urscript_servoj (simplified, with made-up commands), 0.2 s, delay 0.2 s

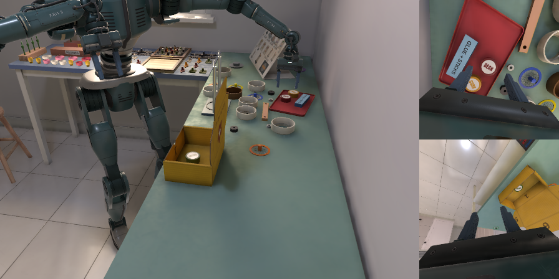R joints 87 48 -75 142 73 -100 90, 357 -151 1057, 44 0 -90, 0 100 0, 50. L joints 70 83 -101 59 -65 61 -79, 358 648 837, 11 -12 -99, -73 -68 0, 71. Torso joints 423. Base. Camera 1352 -462 1415, -71 48 -51, 57 82 0
right: servoj([1.5253, 0.8406, -1.3123, 2.4856, 1.2724, -1.7526, 1.5727])
right: rq_move(140)
left: servoj([1.2249, 1.4443, -1.7606, 1.0280, -1.1265, 1.0576, -1.3823])
left: rq_move(90)
set_torso([0.423])
set_base([0.000, 0.000, 0.0000])

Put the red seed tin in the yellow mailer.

right: servoj([1.5255, 0.8413, -1.3119, 2.4867, 1.2725, -1.7525, 1.5730])
left: servoj([1.1361, 1.3707, -1.7751, 0.9476, -1.0430, 0.9830, -1.4258])
set_base([0.000, 0.000, -0.0001])
